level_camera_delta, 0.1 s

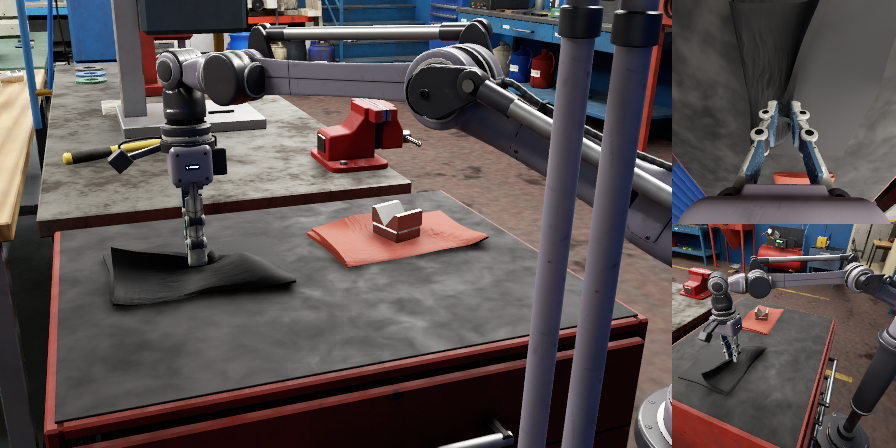R -188 365 897, 2 100 -6, -30 6 95, 16. Camera 411, 0 34 94, 100 0 0

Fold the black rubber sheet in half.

R497503510502500501492
